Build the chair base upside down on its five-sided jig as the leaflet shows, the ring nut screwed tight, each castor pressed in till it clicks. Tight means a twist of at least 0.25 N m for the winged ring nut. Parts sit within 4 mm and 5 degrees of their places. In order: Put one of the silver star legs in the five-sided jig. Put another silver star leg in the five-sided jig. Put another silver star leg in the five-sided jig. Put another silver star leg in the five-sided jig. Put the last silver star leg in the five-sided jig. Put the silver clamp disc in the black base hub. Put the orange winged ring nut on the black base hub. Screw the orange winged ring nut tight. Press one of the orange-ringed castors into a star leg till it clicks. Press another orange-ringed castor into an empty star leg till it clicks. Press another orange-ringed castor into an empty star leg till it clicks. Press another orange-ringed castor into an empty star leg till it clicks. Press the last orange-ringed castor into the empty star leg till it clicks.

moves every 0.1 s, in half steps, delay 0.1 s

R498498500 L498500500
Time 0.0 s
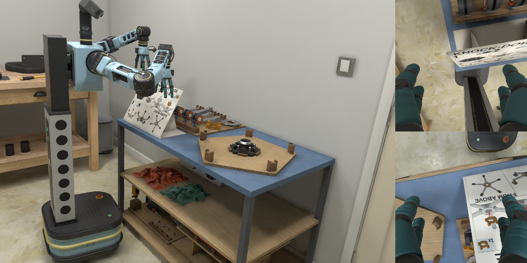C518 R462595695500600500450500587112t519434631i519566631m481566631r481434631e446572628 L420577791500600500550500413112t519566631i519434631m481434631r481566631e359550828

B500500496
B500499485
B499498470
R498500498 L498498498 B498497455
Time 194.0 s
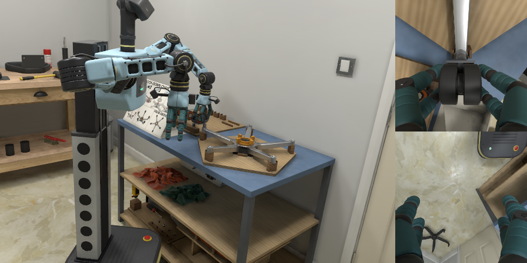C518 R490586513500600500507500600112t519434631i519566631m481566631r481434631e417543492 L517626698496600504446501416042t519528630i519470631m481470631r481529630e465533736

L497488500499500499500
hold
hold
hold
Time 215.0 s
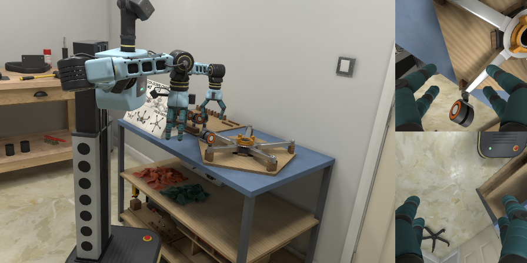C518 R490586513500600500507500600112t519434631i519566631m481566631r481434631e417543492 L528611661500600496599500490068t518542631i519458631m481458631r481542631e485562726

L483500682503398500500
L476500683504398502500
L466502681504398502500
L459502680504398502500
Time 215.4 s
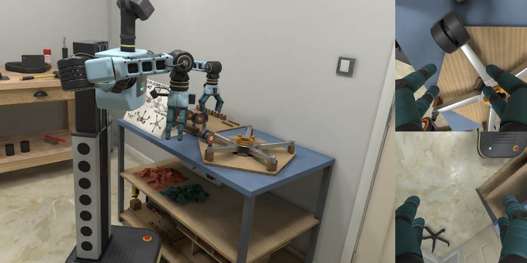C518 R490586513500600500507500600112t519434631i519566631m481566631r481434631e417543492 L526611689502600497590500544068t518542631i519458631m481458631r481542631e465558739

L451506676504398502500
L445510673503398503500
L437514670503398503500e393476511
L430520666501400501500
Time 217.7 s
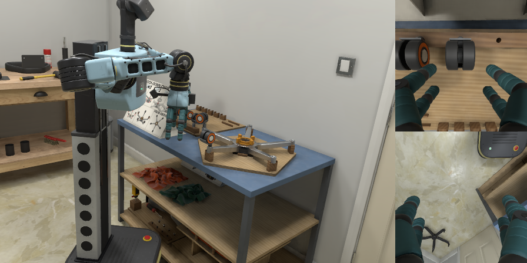C518 R489586513500600500507500600112t519434631i519566631m481566631r481434631e417543492 L487624775499600501438498578068t518542631i519458631m481458631r481542631e421547743

hold
hold
L499498499
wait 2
L496504498
L494510497
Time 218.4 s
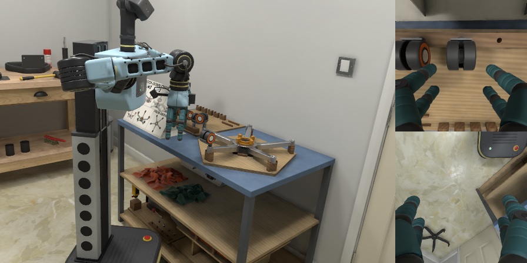C518 R489586513500600500507500600112t519434631i519566631m481566631r481434631e417543492 L487624774499600501438498578068t518542631i519458631m481458631r481542631e421547743

L489522494
L485534489
L479544486
L477550483
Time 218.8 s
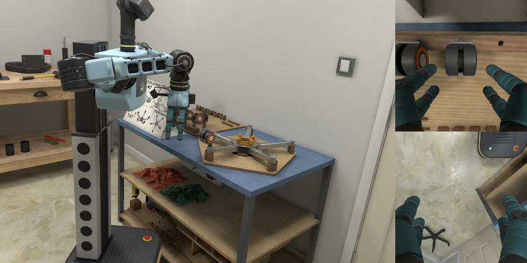C518 R489586513500600500507500600112t519434631i519566631m481566631r481434631e417543492 L485628773499600501438498578068t518542631i519458631m481458631r481542631e421547743

L478548485
L482542487
L488532490e497506500
L492522494e501508501
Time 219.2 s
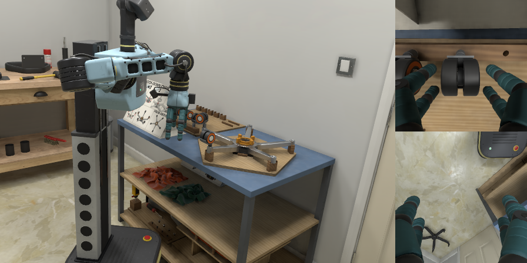C518 R489586513500600500507500600112t519434631i519566631m481566631r481434631e417543492 L482635771499600501438498578068t518542631i519458631m481458631r481542631e420547742

Le501508501
hold
L499500499
hold
Lt500494500i500506500m500506500r500494500
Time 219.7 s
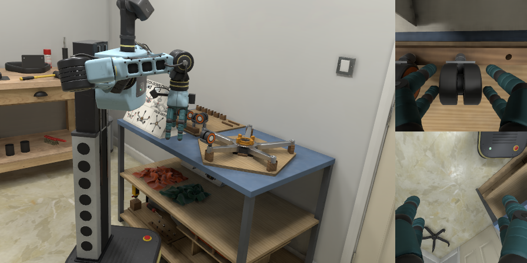C518 R489586513500600500507500600112t519434631i519566631m481566631r481434631e417543492 L482638771499600501438498578068t518542631i519458631m481458631r481542631e420548742

Lt500488500i500512500m500512500r500488500
Lt500488500m500512500r500488500
Lt500488500i500512500m500512500r500488500
Lt500496499i500505499m500506499r500495499
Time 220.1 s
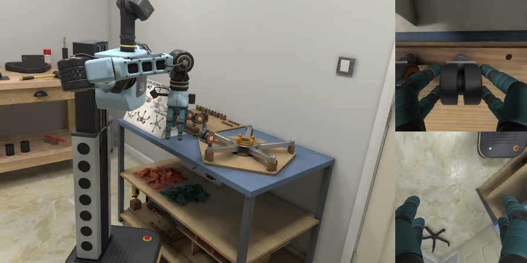C518 R489586513500600500507500600112t519434631i519566631m481566631r481434631e417543492 L482638771499600501438498578048t518532631i519468631m481468631r481532631e420548742

Lt500488497i500520495m500520495r500481495
Lt500477492i500536486m500536486r500465487
Lt500471489i500544479m500544479r500457480
Lm500543479
L499494499
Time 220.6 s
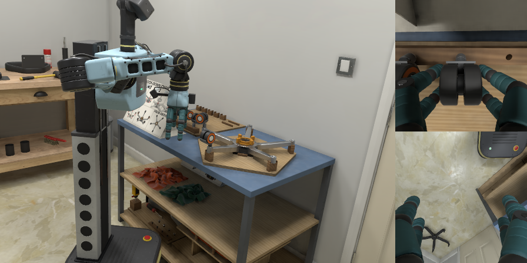C518 R490586513500600500507500600112t519434631i519566631m481566631r481434631e417543492 L482638771499600501438498578042t518529630i519470631m481470631r481529631e420548742

L499490499
L500480500
L500470500
L504460504
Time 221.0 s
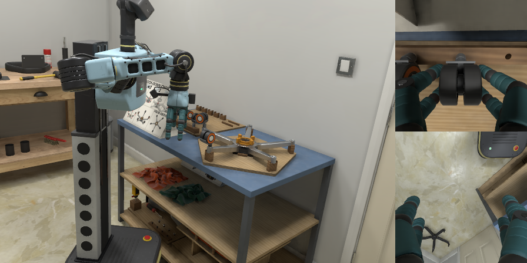C518 R490586513500600500507500600112t519434631i519566631m481566631r481434631e417543492 L482637771499600501438498578042t518528630i519470631m481470631r481529631e420548742

L510450507
L517442512
L522434518
L526422519
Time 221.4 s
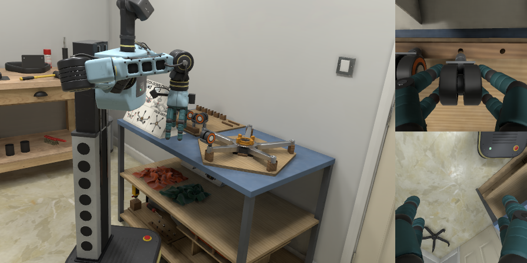C518 R489586513500600500507500600112t519434631i519566631m481566631r481434631e417543492 L483630772499600501438498578042t518528630i519470631m481470631r481529631e419547742

L527414521e511502503
L523410519e511502503
L521416516e511504503
L514432512
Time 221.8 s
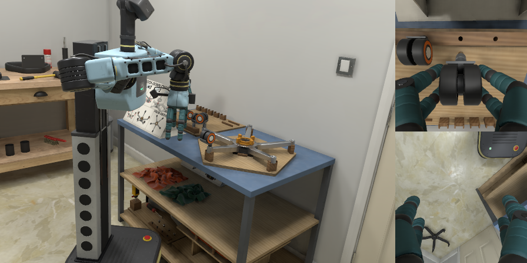C518 R490586513500600500507500600112t519434631i519566631m481566631r481434631e417543492 L487617775499600501438498578042t518528630i519470631m481470631r481529631e420546742

L508452506
L503472503
hold
hold
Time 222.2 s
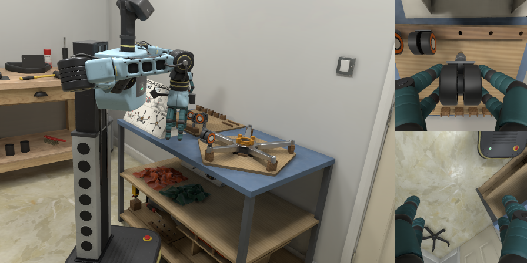C518 R490586513500600500507500600112t519434631i519566631m481566631r481434631e417543492 L489608777499600501438498578042t518528630i519470631m481470631r481529631e421546743

hold
hold
B502498495
B508491481
B515481463
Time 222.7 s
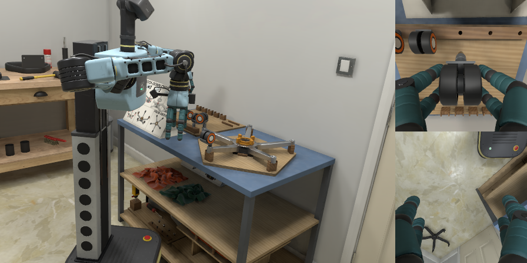C518 R489586513500600500508500600112t519434631i519566631m481566631r481434631e417543492 L490608777499600501438498579042t518528630i519470631m481470631r481529631e422546742

L504494490500500500500 B520474449
B522471443
B521474447
L497500503 B516480460
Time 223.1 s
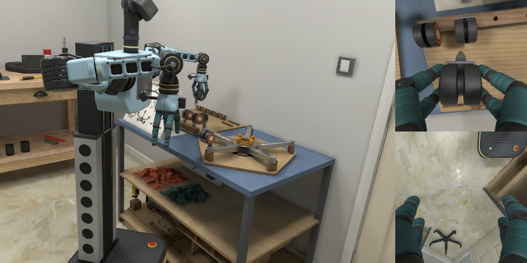C518 R481586494500600500521500598112t519434631i519566631m481566631r481434631e407543483 L517607755499600501449499586042t518528630i519470631m481470631r481529631e444546731

B508490479
B507496486
B515496477
B526493459
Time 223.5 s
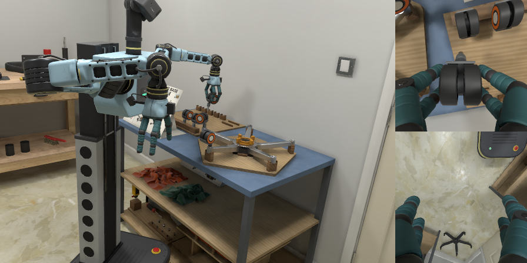C518 R475586483500600500529500596112t519434631i519566631m481566631r481434631e400543478 L531607741499600501456499590042t518528630i519470631m481470631r481529631e458546722

B534490446
B536489443
B532490450
B522494465
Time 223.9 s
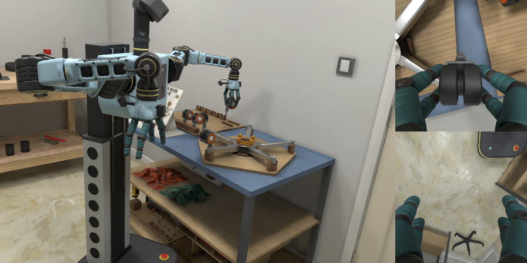C518 R470586470499600500541500591112t519434631i519566631m481566631r481434631e394544476 L561608718499600501469499595042t518528630i519470631m481470631r481529631e485546709

hold
hold
hold
hold
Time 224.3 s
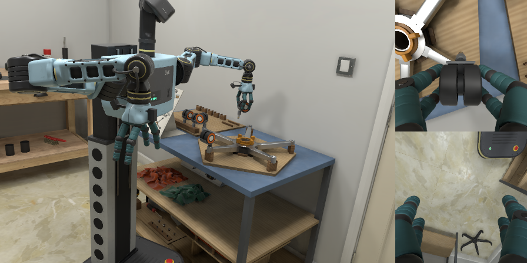C518 R466586465500600500547500588112t519434631i519566631m481566631r481434631e391543475 L572607706499600501475499597042t518528630i519470631m481470631r481529631e496546702

hold
hold
hold
hold
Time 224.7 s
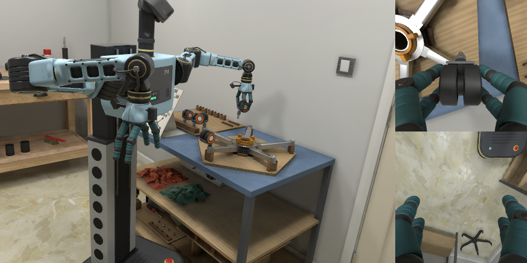C518 R466586465500600500547500588112t519434631i519566631m481566631r481434631e391544475 L573608706499600501475499597042t518528630i519470631m481470631r481529631e496546702

hold
hold
hold
L503498503500494500500
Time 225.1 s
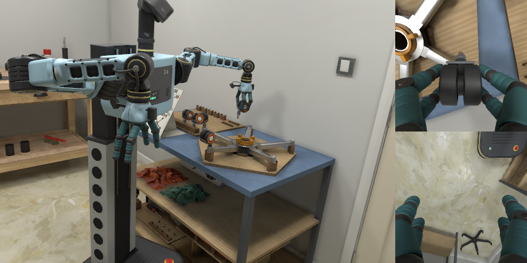C518 R466586465500600500547500588112t519434631i519566631m481566631r481434631e391543475 L572608707499600501475499597042t518528630i519470631m481470631r481529631e496546702

L507500509501484498500
L516504522501466498500t500474491m500543478
L528508536502448496500
L540512552502426496500
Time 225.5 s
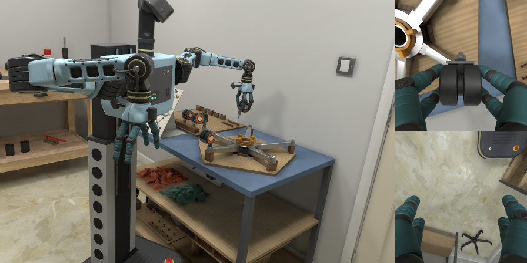C518 R466586465500600500547500588112t519434631i519566631m481566631r481434631e391543475 L573608708500600501468499595042t518528630i519470631m481470631r481529631e498547702

L550514561502408494500
L554516567502400494500
L555516565504400495500
L548518560504412495500
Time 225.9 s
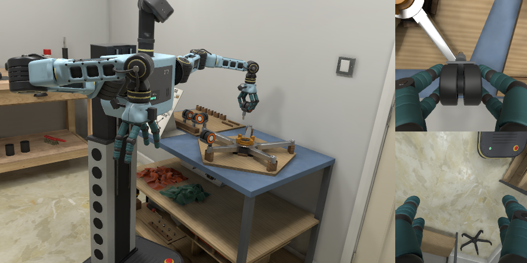C518 R466586465500600500547500588112t519434631i519566631m481566631r481434631e391543475 L581610717501600502430499571042t518528630i519470631m481471631r481529631e506548700

L539520550506426496500
L528520536506444496500
L517520525505462498500
L509516515503478497500
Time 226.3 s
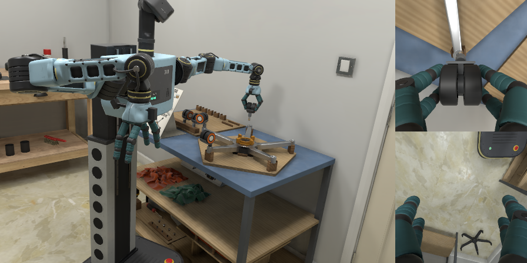C518 R466586465500600500547500588112t519434631i519566631m481566631r481434631e391543475 L588614726501600504406499534042t518528630i519470631m481471631r481529631e516552696

L503512508
L501508503501496498500
hold
hold
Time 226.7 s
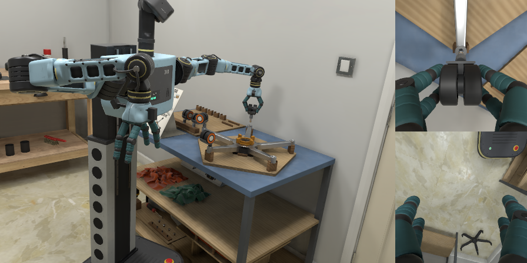C518 R466586465500600500547500588112t519434631i519566631m481566631r481434631e391543475 L590616728501600505403500525042t518528630i519470631m481471631r481529631e518554695

hold
hold
hold
L496496498
hold
hold
L496496500
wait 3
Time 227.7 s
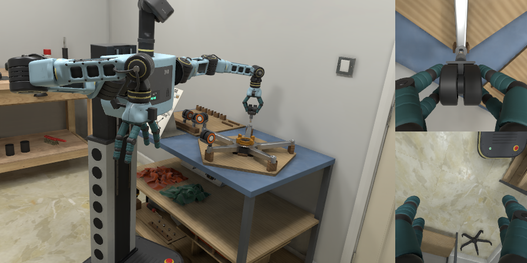C518 R466586465500600500547500588112t519434631i519566631m481566631r481434631e391543475 L589617728501600505403500525042t518528630i519470631m481471631r481529631e518554695

L496498498
L496502498
L496506498
L498512499
L498516499
L498518499
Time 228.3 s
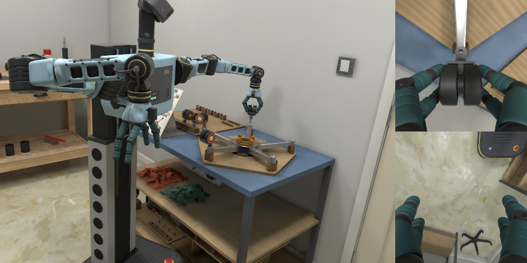C518 R466586465500600500547500588112t519434631i519566631m481566631r481434631e391543475 L589618727501600505403500525042t518528630i519470631m481471631r481529631e518554695

L496520498
L496518498
L496514498
L498510499
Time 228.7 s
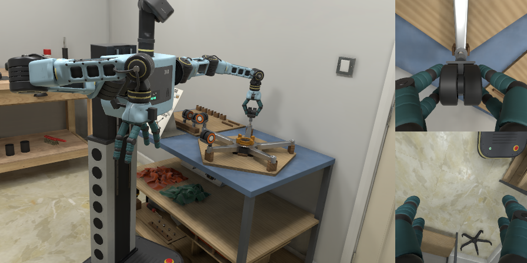C518 R466586465500600500547500588112t519434631i519566631m481566631r481434631e391543475 L589621727501600505403500525042t518528630i519470631m481471631r481529631e519554695

hold
hold
hold
hold
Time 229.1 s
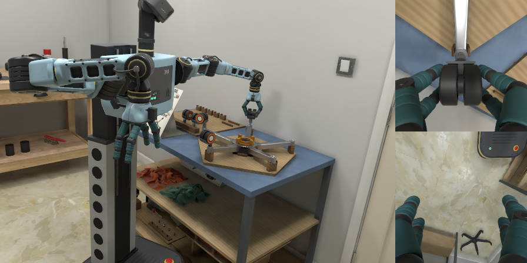C518 R466586465500600500547500588112t519434631i519566631m481566631r481434631e391543475 L589623727501600505403500525042t518528630i519470631m481471631r481529631e519555695

L496500498
L496504498
L498510499
L498516499
L498518499
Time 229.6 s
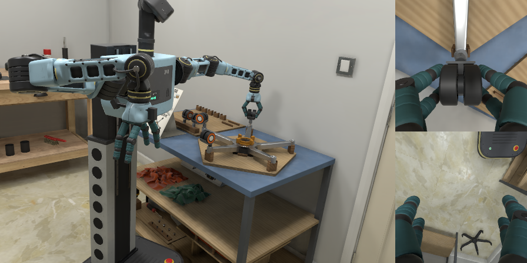C518 R466586465500600500547500588112t519434631i519566631m481566631r481434631e391543475 L589624727501600505403500525042t518528630i519470631m481471631r481529631e519555695

L496518498
L496514498
hold
hold
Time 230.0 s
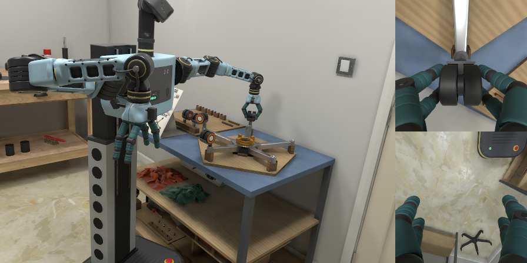C518 R466586465500600500547500588112t519434631i519566631m481566631r481434631e391543475 L589626727502600506403500525042t518528630i519470631m481471631r481529631e520555694

hold
L498502499
L498498499
L498492499
L498488499
hold
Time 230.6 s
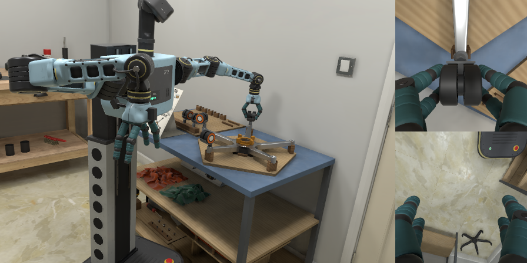C518 R466586465500600500547500588112t519434631i519566631m481566631r481434631e391544475 L589626727501600506403500525042t518528630i519470631m481471631r481529631e520555694

hold
L496488498
hold
hold
hold
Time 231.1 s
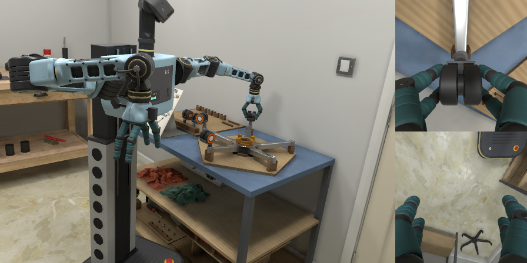C518 R466586465500600500547500588112t519434631i519566631m481566631r481434631e391543475 L589626727501600505403500525042t518528630i519470631m481471631r481529631e520555695

Lt501477493i500539483m500539482r500462483
Lt501479494i500536485m500536484r500466485
L496492498t500489498i500519495m500519495r500481495
Lt499500500i500501500m500501500r500499500
Lt499502500i500498500m500498500r500502500
L496490498t500504500i500496500m500496500r500504500
L496478498t500510500i500490500m500490500r500510500
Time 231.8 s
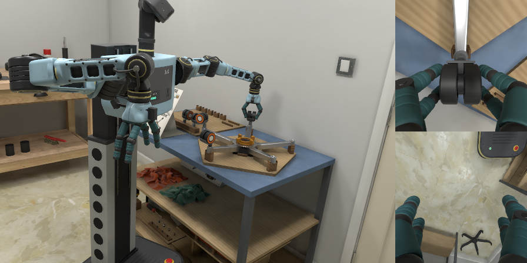C518 R466586465500600500547500588112t519434631i519566631m481566631r481434631e391543475 L589626727501600505403500525047t518531631i519468631m481468631r481531631e520555695

L497462501t500512500i500488500m500488500r500511500
L493446501500504500500t500508500i500492500m500492500r500509500
L485432504500512500500
L466432507499530502500e458480521
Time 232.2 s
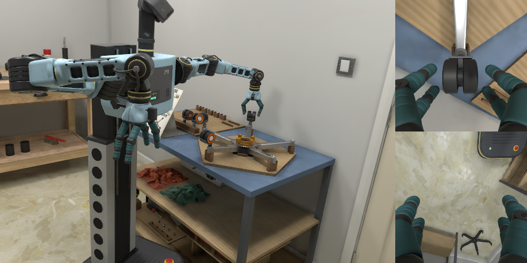C518 R466586465500600500547500588112t519434631i519566631m481566631r481434631e391543475 L589620727502600505403500526068t518542631i519458631m481458631r481541631e519554695

L442444512497552501500e439482530
L418466517497576503500e418476532
L396488523496596505500e403474532
L387510525497604507500e404474526
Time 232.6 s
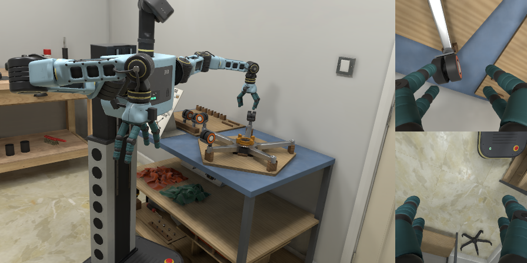C518 R466586465500600500547500588112t519434631i519566631m481566631r481434631e391544475 L581612729502600504415500553068t518542631i519458631m481458631r481542631e510551699

L389532524497602507500e411486520
L402550519498590506500
L424560515496572505500
L445556511498552504500
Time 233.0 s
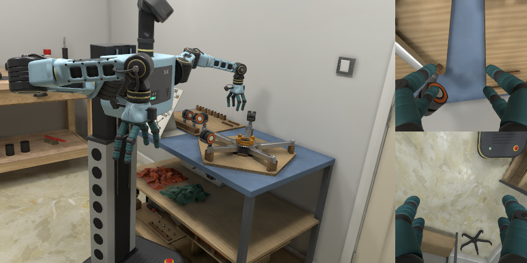C518 R466586465500600500547500588112t519434631i519566631m481566631r481434631e391544475 L564617733501600502454498589068t518542631i519458631m481458631r481542631e495547703

L465542506498532504500
L479526504499518502500
hold
hold
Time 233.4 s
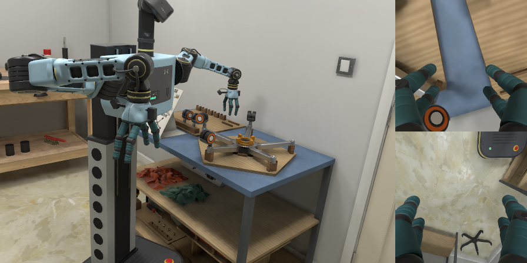C518 R466586465500600500547500588112t519434631i519566631m481566631r481434631e391543475 L558623734500600501472499596068t518542631i519458631m481458631r481542631e491548703

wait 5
L501500498
hold
hold
hold
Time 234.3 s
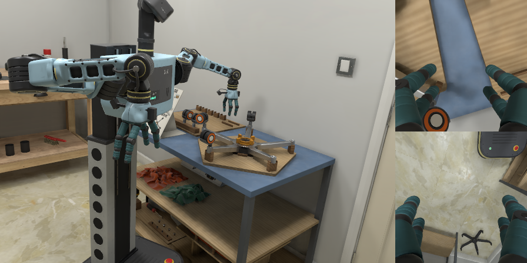C518 R466586465500600500547500588112t519434631i519566631m481566631r481434631e391543475 L558624734500600501473499596068t518542631i519458631m481458631r481542631e491548703

B500500501
B502498509
B504496523
L498498499 B507493541
B510491555
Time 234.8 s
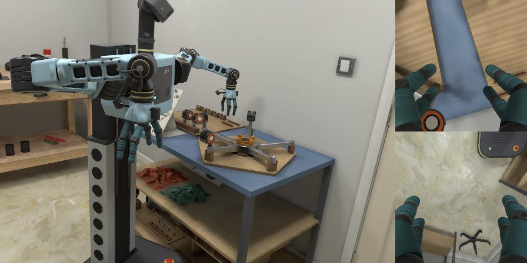C518 R470586465500600500544500590112t519434631i519566631m481566631r481434631e395543472 L554624737500600501470499595068t518542631i519458631m481458631r481542631e488548704

B512489565
B513488571
B514488572
B513489568
